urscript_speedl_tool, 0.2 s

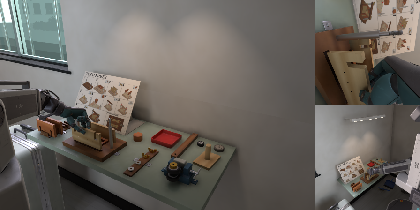R -320 495 942, 59 74 -32, 46 2 89, 8, tips 16 36 121, 24 59 122, 6 58 123, -8 29 65, -17 30 58. Base. Camera 597, 1 36 93, 100 -2 0

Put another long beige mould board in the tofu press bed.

speedl(in_tool([0.010, 0.000, 0.016, 0.00, 0.00, 0.00]), a=5)
rq_move(255)
set_thumb([0.000, 0.000, 0.000])
set_index([0.000, 0.000, 0.000])
set_middle([0.000, 0.000, 0.000])
set_ring([0.000, 0.000, 0.000])
set_little([0.000, 0.000, 0.000])
set_base([0.000, 0.000, 0.00])
